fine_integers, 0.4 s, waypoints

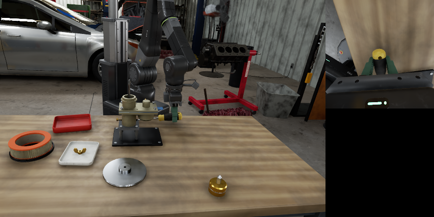R 369 -119 34, 5 5 -100, 68 -73 0, 32. Base. Camera 862 -846 439, -56 73 -39, 77 63 7
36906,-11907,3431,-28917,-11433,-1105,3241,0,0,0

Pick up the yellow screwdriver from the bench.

34678,-13878,12111,-26354,-10394,-7421,2273,1,11,0
